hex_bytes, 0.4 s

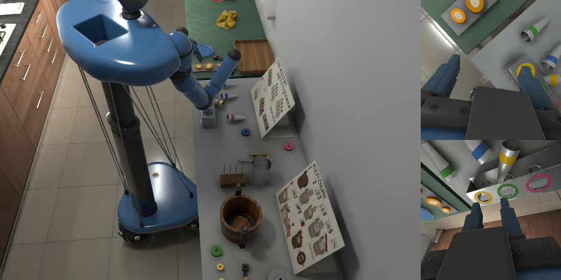R 72 1388 1711, -26 93 26, -27 19 -94, 31. L -94 1360 1897, 31 91 29, 69 0 -72, 94. Base. Camera 1587, 0 75 66, 100 0 0

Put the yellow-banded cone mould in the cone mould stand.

8748607C380B7B6497641800800800800800800000800800800
